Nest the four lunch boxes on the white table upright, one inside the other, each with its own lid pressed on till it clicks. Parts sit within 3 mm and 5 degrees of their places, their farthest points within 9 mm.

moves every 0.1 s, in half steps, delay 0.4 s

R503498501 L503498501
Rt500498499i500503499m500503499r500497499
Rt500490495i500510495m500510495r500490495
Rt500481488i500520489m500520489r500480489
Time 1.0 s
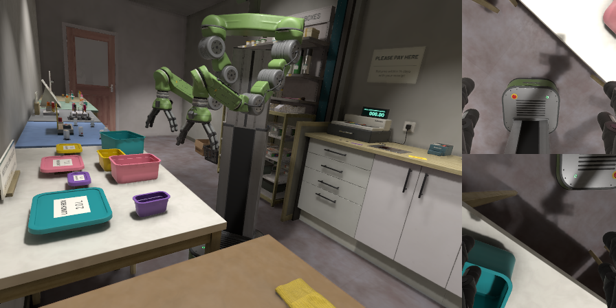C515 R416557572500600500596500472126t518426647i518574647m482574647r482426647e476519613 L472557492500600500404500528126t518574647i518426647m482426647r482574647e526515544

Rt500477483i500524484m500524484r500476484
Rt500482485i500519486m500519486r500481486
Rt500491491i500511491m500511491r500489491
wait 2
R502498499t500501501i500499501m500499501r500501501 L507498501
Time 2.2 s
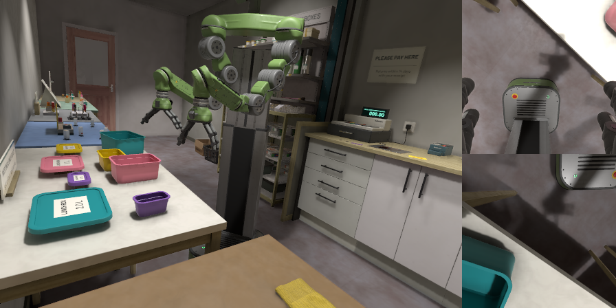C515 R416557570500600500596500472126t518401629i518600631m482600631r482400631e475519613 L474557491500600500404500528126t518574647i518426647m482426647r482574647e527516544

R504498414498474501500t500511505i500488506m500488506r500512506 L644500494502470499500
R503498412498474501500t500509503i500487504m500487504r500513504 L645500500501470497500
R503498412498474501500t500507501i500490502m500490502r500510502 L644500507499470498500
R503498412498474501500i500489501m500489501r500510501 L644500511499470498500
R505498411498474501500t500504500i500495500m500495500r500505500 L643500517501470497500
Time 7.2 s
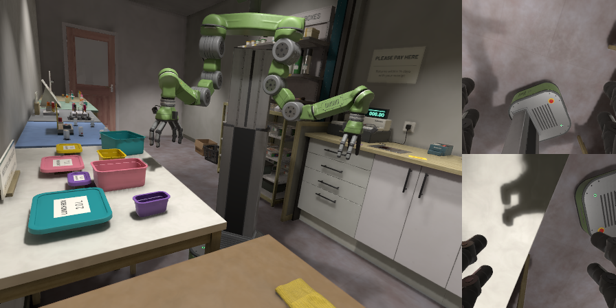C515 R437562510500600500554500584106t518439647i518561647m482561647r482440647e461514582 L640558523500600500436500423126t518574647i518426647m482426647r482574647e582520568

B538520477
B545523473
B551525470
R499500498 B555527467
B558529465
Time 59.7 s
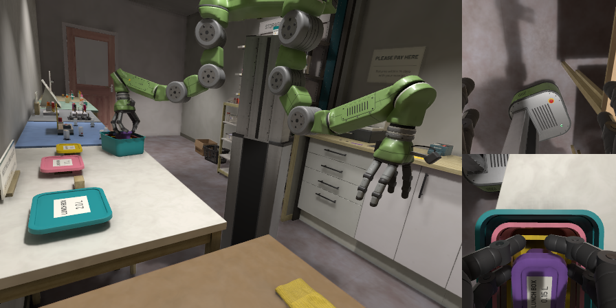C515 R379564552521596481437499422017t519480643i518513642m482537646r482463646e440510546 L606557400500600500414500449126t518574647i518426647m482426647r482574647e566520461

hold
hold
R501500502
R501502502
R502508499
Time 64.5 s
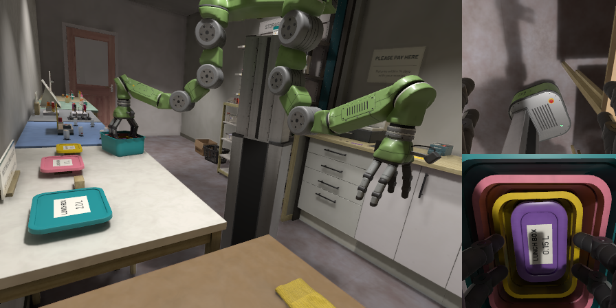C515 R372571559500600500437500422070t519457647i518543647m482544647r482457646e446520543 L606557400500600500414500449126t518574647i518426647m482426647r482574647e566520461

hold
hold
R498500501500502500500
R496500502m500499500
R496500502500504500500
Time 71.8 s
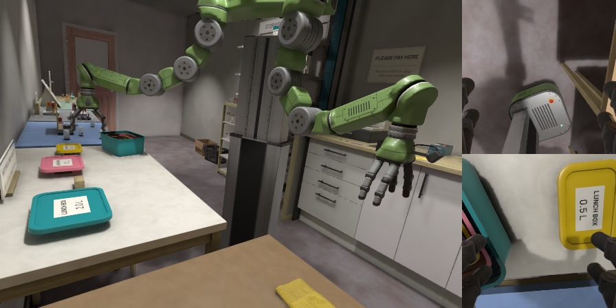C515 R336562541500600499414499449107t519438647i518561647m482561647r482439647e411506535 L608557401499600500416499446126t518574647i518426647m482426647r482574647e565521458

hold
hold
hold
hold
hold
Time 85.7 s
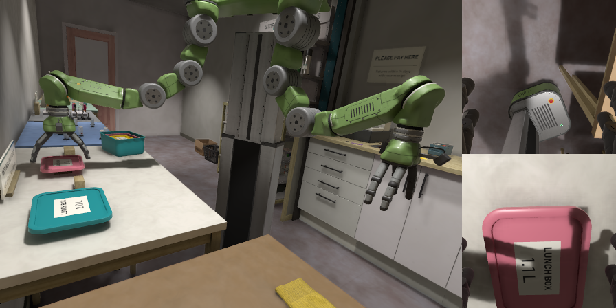C515 R355575467500600500417500444126t518420643i518580643m482580643r482420643e424515501 L608557397500600500419500441126t518574647i518426647m482426647r482574647e563521453

hold
hold
R502500504t500504502i500498501m500497502r500503502
Rt500510503i500493503m500491503r500509503
R501500502t500513503i500489504m500487503r500513503
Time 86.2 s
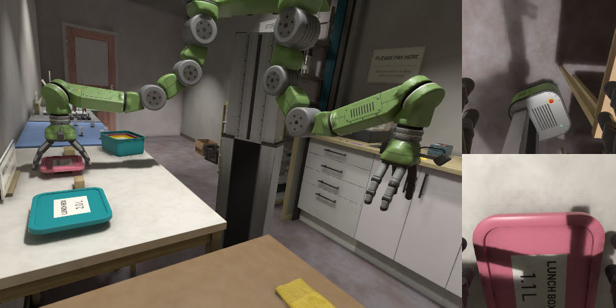C515 R355582466500600499417500444126t518420643i518580643m482580643r482420643e424516501 L608557397500600500419500441126t518574647i518426647m482426647r482574647e563521453

Ri500490503m500489502r500511502
Rt500497499m500498501r500501501
Ri500491503m500490504r500508503
Rt500503502i500485505m500483505r500517505
Rt500510504i500482505m500480505r500524506
Ri500484504m500482504
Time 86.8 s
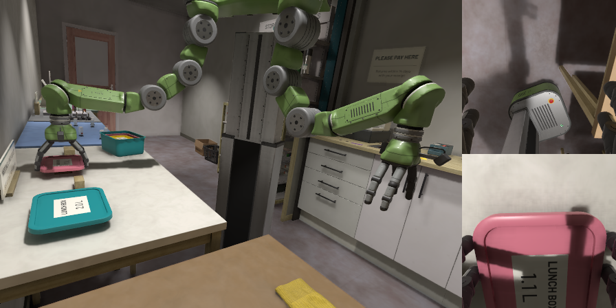C515 R355583466500600499417500444126t518429646i518573646m482573645r482429646e424517501 L608557397500600500419500441126t518574647i518426647m482426647r482574647e563521453

Rr500524505
Ri500484504
hold
hold
R502480504
R503456510
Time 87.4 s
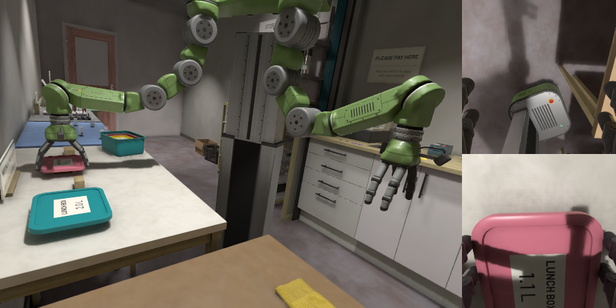C515 R355582466500600499417500444126t518427646i518570647m482570647r482427646e424517501 L608558397500600500419500441126t518574647i518426647m482426647r482574647e563521453

R504432525497496499500
R509420543495494496500
R518420568493492495500
R523430590493490495500
R529446609494490494500
R531458622494490494500
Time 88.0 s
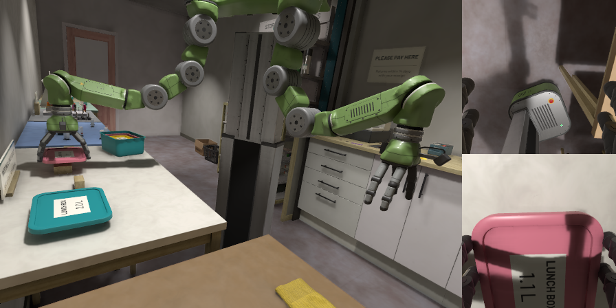C515 R356573470501600498418499443126t518427646i518570647m482570647r482428646e425516503 L608558397500600500419500441126t518574647i518426647m482426647r482574647e563521453

R533472630494490492500
R532480632494488492500
R533490634495488491500
R533496634495488491500
R535498633495490491500
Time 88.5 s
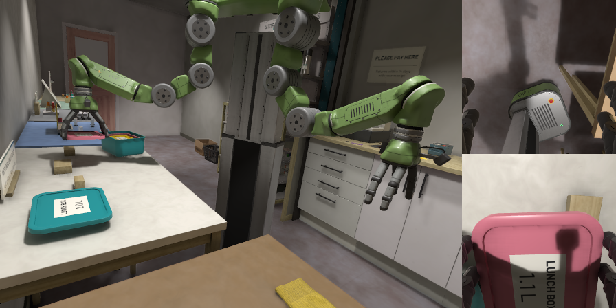C515 R363558495505600492423498436126t518427646i518570647m482570647r482428646e432514514 L608557397500600500419500441126t518574647i518426647m482426647r482574647e563521453

R536500635495490491500
R534502632496490493500
R531502622496490493500i500485503r500525505
R525500598497492495500e494456528 Le500502500
R519500569e495462521 Le500504500
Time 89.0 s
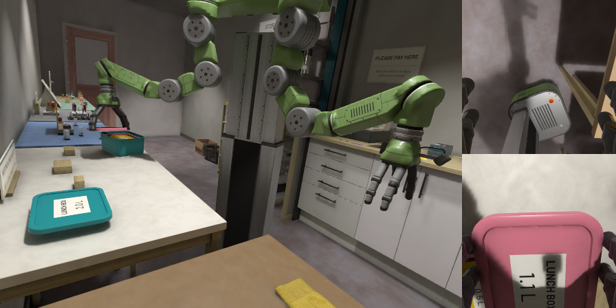C515 R372556529512598486430499429126t518427646i518570647m482570647r482428646e438509524 L608557397500600500419500441126t518574647i518426647m482426647r482574647e563521453

R511500537
hold
hold
hold
hold
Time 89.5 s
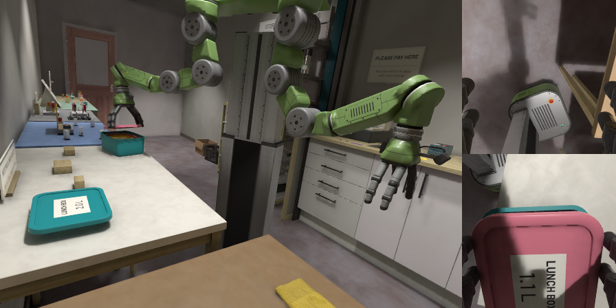C515 R378556553517597484434499425126t518427646i518571646m482571646r482428646e438500532 L608557397500600500419500441126t518574647i518426647m482426647r482574647e563521453

hold
R498512501499500498500
R496526500498498496500
R496534500
R497532499
R500524500
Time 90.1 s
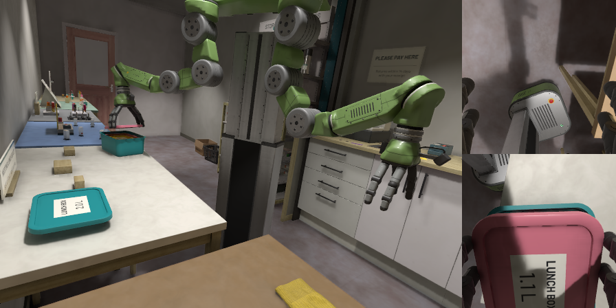C515 R378556554517597484434500425126t518427647i518571646m482571646r482428646e438500532 L608557397500600500419500441126t518574647i518426647m482426647r482574647e563522453

R500516500
hold
Rt500507502i500489503m500486504r500519505
Rt500502501i500496501m500496501r500506502
Rt500499500i500501500m500501500r500499500
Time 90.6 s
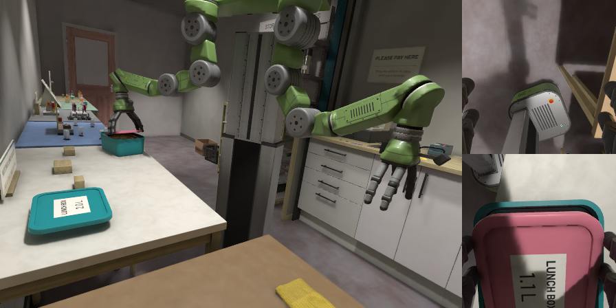C515 R378563554519597484435500424126t518427647i518571646m482571646r482428646e436504533 L608557397500600500419500441126t518574647i518426647m482426647r482574647e563522453

R501500502t500498500i500501500m500501500r500499500
Ri500501500m500501500r500498500
Rt500498499i500502500m500502500r500498500
Rt500497498i500503499m500503499r500497499
Rt500498499i500504499m500503499
hold
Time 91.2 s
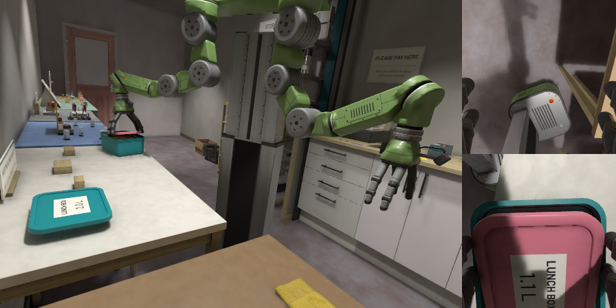C515 R377564554519597484435500424126t518425646i518573646m482573646r482426646e436505533 L608557397500600500419500441126t518574647i518426647m482426647r482574647e563522453

hold
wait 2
R496500505505500504500t500509502i500494502m500496502r500506502
R491500509509500509500t500514502i500488502m500490502r500511502
R489500513511500512500t500514501i500488501m500489501r500511501
R485500515512500514500i500489500m500488500r500511500
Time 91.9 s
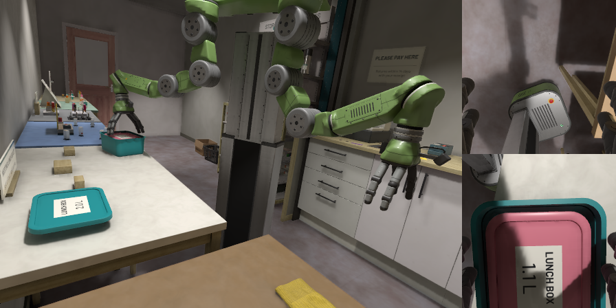C515 R377564554519597484435500424126t518423645i518578645m482576645r482423645e436505533 L608557397500600500419500441126t518574647i518426647m482426647r482574647e563522453

R483502516513500516500t500498500i500496501m500497501r500504501
R483502516513500516500t500494500i500499500m500499500r500501500
R485500515512500514500t500499500i500498500m500498500r500502500
R488500511510500510500t500503499
R494500506506500508500t500505500
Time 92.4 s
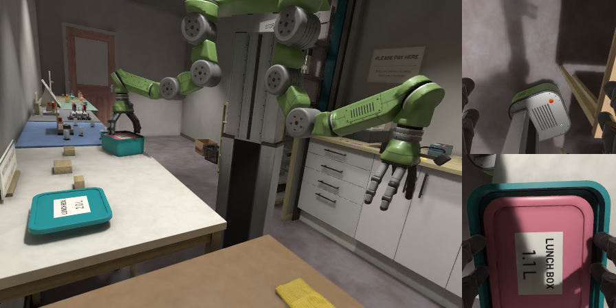C515 R374565557510599492435501424108t518438647i518563647m482563647r482437647e438507532 L608557397500600500419500441126t518574647i518426647m482426647r482574647e563522453

R499500503502500504500t500505501i500493501m500494501r500507501
Rt500501500i500501500m500500499r500500499
Rt500502501i500495501m500495501r500505501
Rt500500499i500501499m500501499r500499499
R501500502t500502500i500497500m500497500r500504500
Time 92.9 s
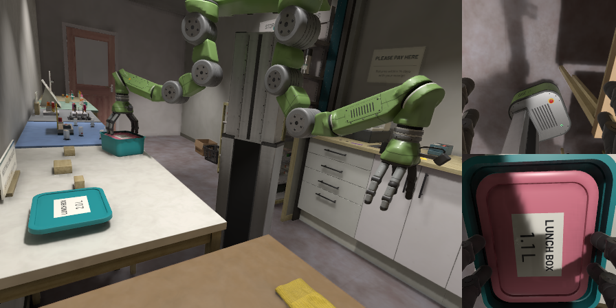C515 R371565559500600501435501424106t518438647i518560647m482561647r482439647e441511530 L608557397500600500419500441126t518574647i518426647m482426647r482574647e563522453

R501510502t500507500i500491501m500490501r500510501
R501522502t500501500i500502500m500502500r500498500
R504528498
R506526499i500506499
R508532498i500506499m500503499r500494499
R510540497i500506499r500494499
R510542497i500507500r500493500
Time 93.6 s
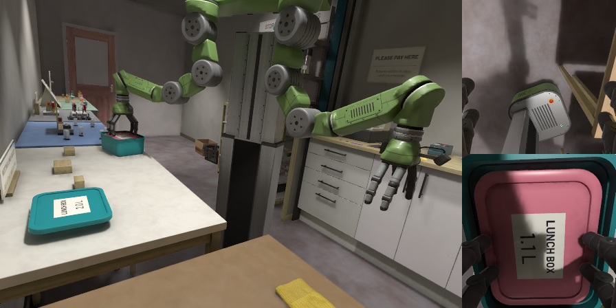C515 R371567559500600500435500424093t518444647i518553648m482553648r482448647e441511530 L608557397500600500419500441126t518574647i518426647m482426647r482574647e563522453

R507540496i500507500r500492500
Rt500499500i500507500r500490500
R507536496i500508500r500489500
R504520498i500509500r500489500
R502500499i500510500r500488499
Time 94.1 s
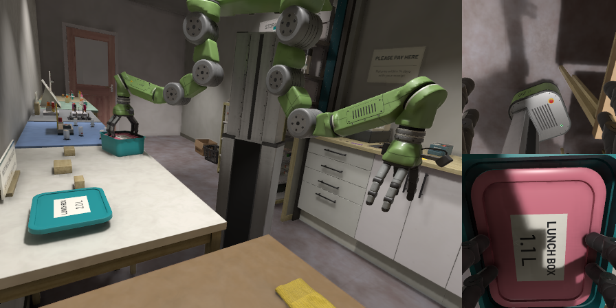C515 R371568560498600501435500424098t518442647i518556646m482559647r482446646e442512530 L609558397499600500419500441126t518574647i518426647m482426647r482574647e563521453

R500478500i500510500r500489499
R498460501i500505500r500497500
R501466502i500497500r500504500
Ri500494500r500507501
R503496501
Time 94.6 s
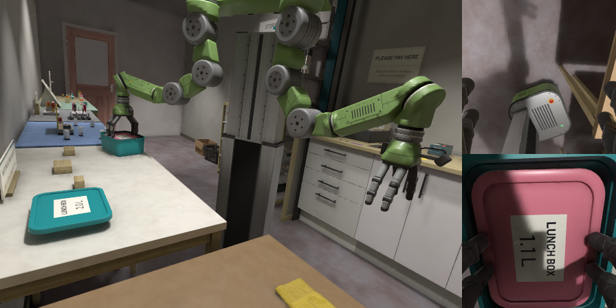C515 R371568559500600500435500424104t518441647i518560646m482559646r482438647e441512530 L608558397500600500419500441126t518574647i518426647m482426647r482574647e563522453

hold
R500500496
R504502473500496500500
R510502442500490500500t500496500i500503500m500504500r500496500
R517500409500472500500t500490500i500509500m500510500r500490500
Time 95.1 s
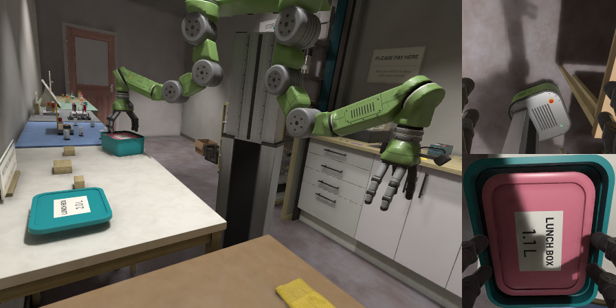C515 R371562559500600500435500424104t518441647i518560646m482559646r482440647e441510530 L608558397500600500419500441126t518574647i518426647m482426647r482574647e563522453

R522498388500454500500t500487500i500514500m500515500r500486499
R524500379500442500500t500485497i500517497m500517497r500484496
R524500379497438499500t500484493i500517493m500516493r500483493
R524500379497438499500t500482489i500517489m500516489r500482489
R523500381497438499500t500481487i500519488m500519488r500481488
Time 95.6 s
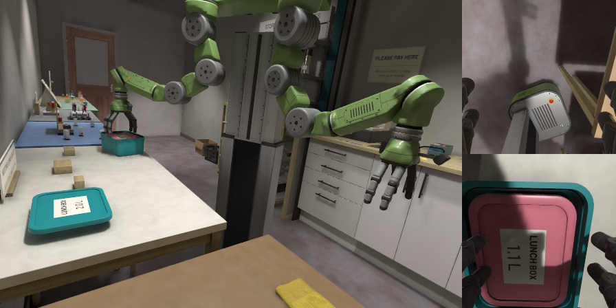C515 R372562551500600501439501421107t518438647i518561646m482561647r482439647e446511526 L608557397500600500419500441126t518574647i518426647m482426647r482574647e563522453

R523502381497438499500t500485488i500515490m500516490r500485490
R523500381497436499500t500493493
R525500380497436499500
R525500380497438499500m500501499
R525500380497438499500e488492482
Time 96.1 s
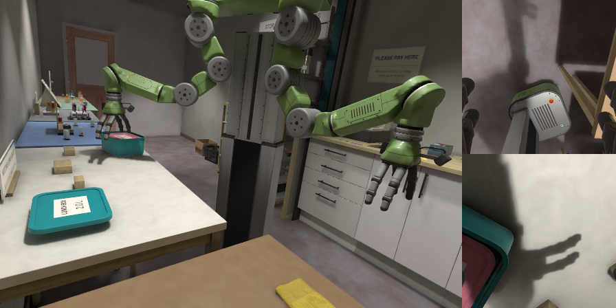C515 R379562517500600501492501400126t518409636i518590637m482589637r482410637e455511520 L608557397500600500419500441126t518574647i518426647m482426647r482574647e563522453

R526500379497438499500e483492477
R526500379497436499500e480492470
R527500381497436499500e476494463
R526498379497438499500e475492457
R526500379497438499500e473492449
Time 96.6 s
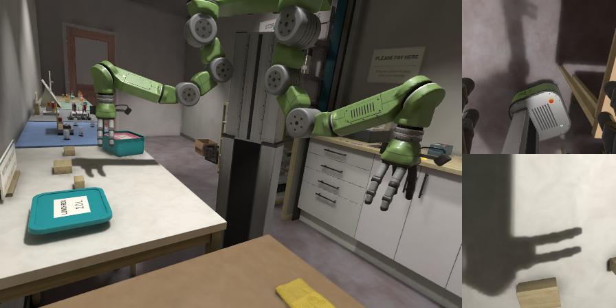C515 R385562486500600501546501411126t518402629i518597632m482599631r482402631e454510517 L608558397500600500419500441126t518574647i518426647m482426647r482574647e563521453

R527498381497438499500e473490442
R527498381497438499500e475486436
R529498380497436499500e477480431
R529498380497436499500
R530500382497438499500
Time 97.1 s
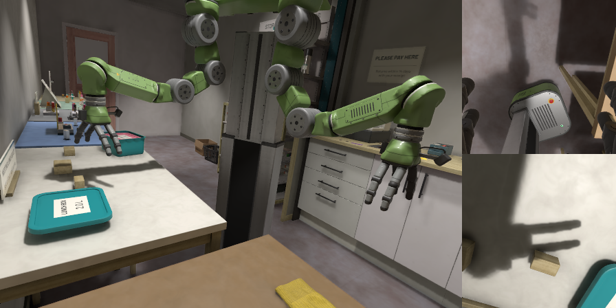C515 R392563454500600501586500450126t518402629i518597632m482599631r482402631e448508506 L608557397500600500419500441126t518574647i518426647m482426647r482574647e563521453

R530504382496438500500
R531512384496438500500
R530522386497438499500
R525538398498446501500
R521548416496456502500
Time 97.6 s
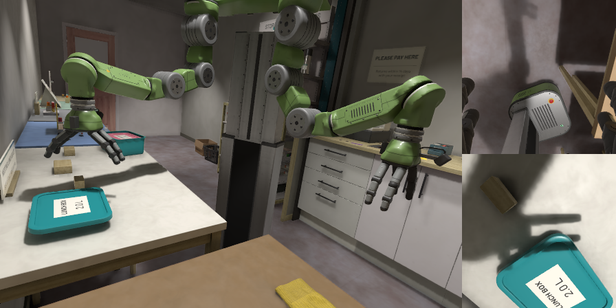C515 R400563423500600502600500504126t518402629i518597632m482599631r482402631e442503487 L608558397500600500419500441126t518574647i518426647m482426647r482574647e563521453

R513554448496472500500
R506550474
R501532493497496499500
hold
hold
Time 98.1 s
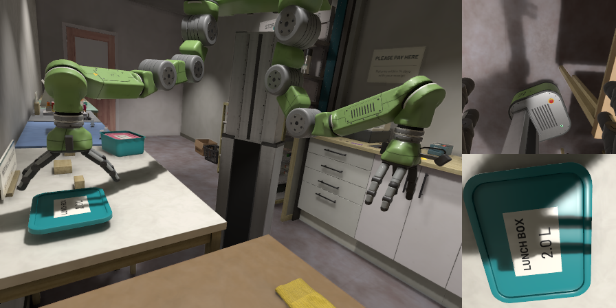C515 R407570398500600502588499548126t518402629i518597632m482599631r482402631e439495465 L608558397500600500419500441126t518574647i518426647m482426647r482574647e563521453

hold
hold
hold
R499518503498502501500e500520500
R500536504
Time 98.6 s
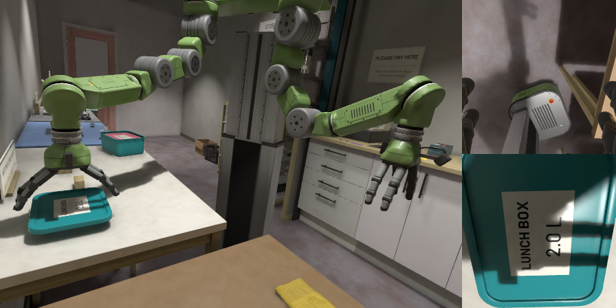C515 R409578392500600501582499557126t518402629i518597632m482599631r482402631e438494460 L608558397500600500419500441126t518574647i518426647m482426647r482574647e563521453

R500538504
R500522500
R502512504
R500504504
hold
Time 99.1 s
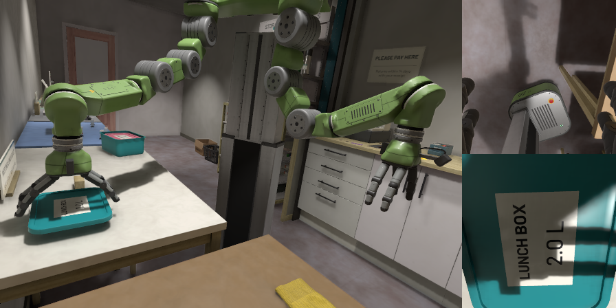C515 R409582392500600500583500556126t518402629i518597632m482599631r482402631e438498461 L608558397500600500419500441126t518574647i518426647m482426647r482574647e564522453

hold
Rt500503503i500497502m500497501r500503502
Rt500508508i500491506m500491505r500509506
Rt500511509i500487508m500487508r500513508
Rt500512509i500489507m500488508r500511507
Rt500502501i500499501m500495504r500498499
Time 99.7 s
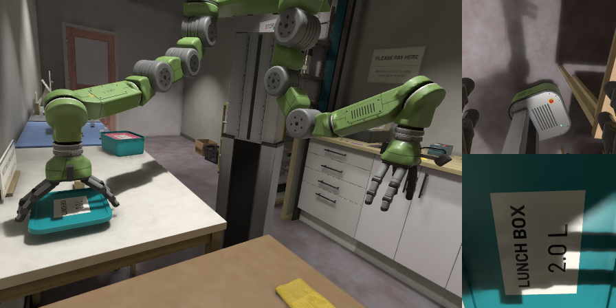C515 R409586392500600500583500556126t518402629i518597632m482599631r482402631e437497460 L608558397500600500419500441126t518574647i518426647m482426647r482574647e564522453

Rt500508504i500484508m500487506r500509504
Rt500517508i500469512m500473511r500524510
Rt500526510i500458513m500462512r500536512
Ri500460512m500464512r500535512
hold
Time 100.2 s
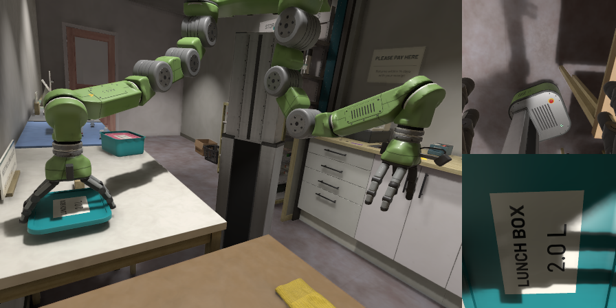C515 R409585392500600500583500556126t518410636i518591636m482591636r482408636e437497460 L608558397500600500419500441126t518574647i518426647m482426647r482574647e564522453

hold
R499478507500502500500
R497454515500506500500
R490432537498520501500
R486424564500534500500
R479432593500550500500
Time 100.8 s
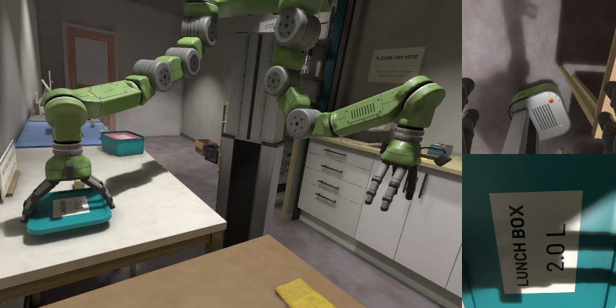C515 R409585392500600500583500556126t518411637i518588637m482588637r482411637e437497459 L608558397500600500419500441126t518574647i518426647m482426647r482574647e564522453

R473446612500558500500
R471466624502562499500
R469478625502564499500
R468488626504564498500
R468494628504564498500
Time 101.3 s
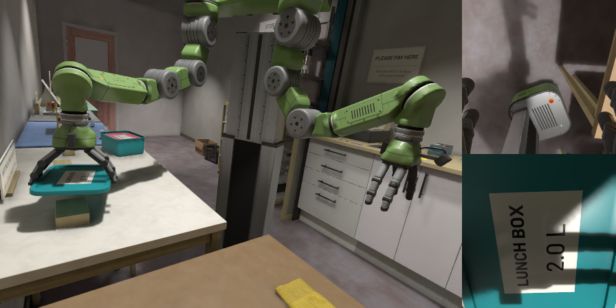C515 R406570403500600499593501536126t518411637i518588638m482588637r482411637e440503474 L608558397500600501419500441126t518574647i518426647m482426647r482574647e564522453

R469498630502564499500i500461512m500466511r500535512
R469500630502564499500
R469502630502564499500
R469502630502564499500
R469502630502564499500
